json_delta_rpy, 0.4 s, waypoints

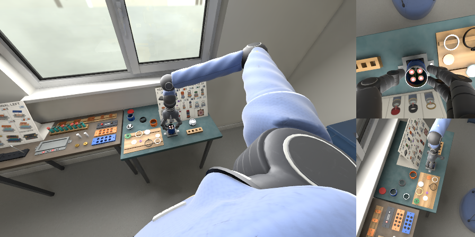R 619 -335 74, 0 0 -100, 55 83 0, 51, tips 0 -38 177, 15 37 178, -15 36 178. Head -35 46. Camera 122 -53 762, 57 -39 -72, -57 -82 0

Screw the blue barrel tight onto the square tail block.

{"arm": {"position": {"x": 1.8, "y": -0.2, "z": 0.4}, "rotation": {"roll": -0.3, "pitch": -0.2, "yaw": 44.1}, "thumb": {"thumb_x": 0.0, "thumb_y": 0.2, "thumb_z": 0.0}, "index": {"index_x": 0.0, "index_y": 0.0, "index_z": -0.1}, "middle": {"middle_x": 0.0, "middle_y": -0.3, "middle_z": 0.0}}, "head": {"pan": 0.1, "tilt": 0.0}}
